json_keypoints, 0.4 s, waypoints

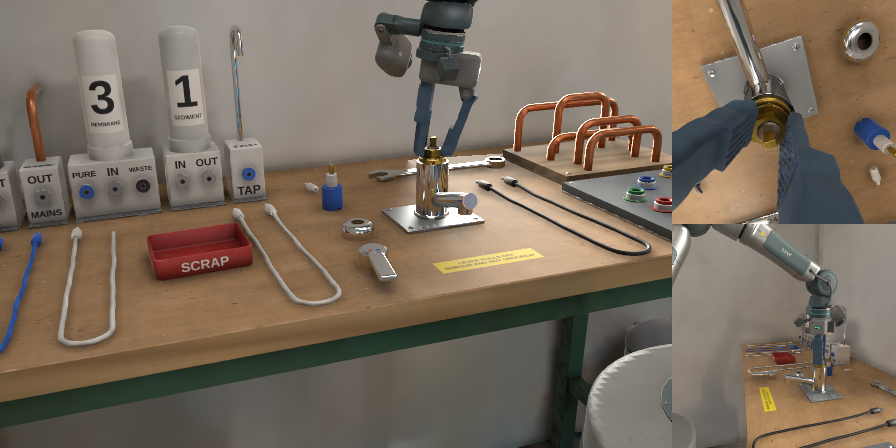R 539 169 114, 6 12 -99, 44 89 13, 23. Camera -399 479 360, 92 -16 -35, -19 -98 -3
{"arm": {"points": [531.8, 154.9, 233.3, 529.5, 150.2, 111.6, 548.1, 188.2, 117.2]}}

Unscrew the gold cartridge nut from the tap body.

{"arm": {"points": [538.1, 155.1, 234.0, 534.5, 160.6, 113.7, 525.4, 179.0, 116.6]}}
